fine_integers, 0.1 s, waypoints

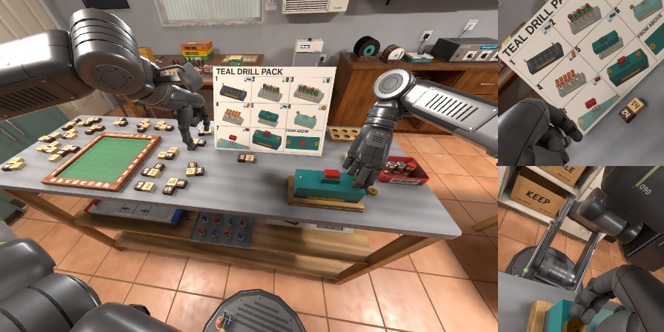R 490 -158 57, 0 0 -100, -98 20 0, 22, tips 15 29 125, 23 66 125, 7 66 125, -10 40 66, -21 39 60. L 420 262 171, 0 0 -100, -100 0 0, 39, tips 15 -9 124, 15 -83 125, 7 -43 74, -10 -40 66, -22 -39 60. Base. Head 18 40. Camera 134 27 418, 64 24 -73, 31 -95 -4
49019,-15751,5747,19817,-24329,-29,2202,1514,2873,12467,2342,6572,12501,668,6577,12498,-994,3996,6561,-2145,3931,5970,42038,26215,17092,22183,-22222,-27,3882,1487,-948,12447,1500,-8350,12525,658,-4310,7362,-1020,-4014,6577,-2164,-3864,5979,0,0,0,3145,6997

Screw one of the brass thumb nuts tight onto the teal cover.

48926,-15828,5708,18407,-25454,8,1818,1508,2809,12376,2343,6059,12507,668,6174,12498,-997,3998,6576,-2141,3933,5879,42049,26168,17096,22120,-22335,55,3920,1488,-986,12448,1504,-8286,12523,658,-4358,7338,-1026,-4011,6565,-2136,-3861,5990,19,49,-8,3070,6992
